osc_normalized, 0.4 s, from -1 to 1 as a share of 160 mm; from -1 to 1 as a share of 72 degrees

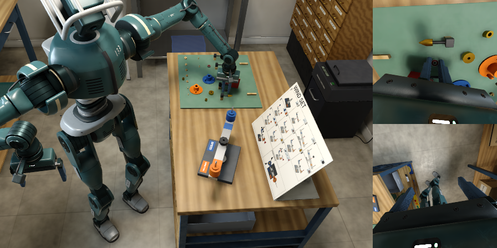R 258 -386 300, 0 -1 -100, -62 -78 1, 110. L 274 606 31, 2 1 -100, -88 -47 -2, 18. Base. Camera 931 -548 1182, -42 53 -74, 76 65 4

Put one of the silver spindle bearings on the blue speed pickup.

[0.000, 0.000, 0.000, 0.000, 0.000, 0.000, -1.00, 0.136, -0.180, 0.380, -0.004, 0.003, 0.010, 1.00, 0.000, 0.000, 0.000]
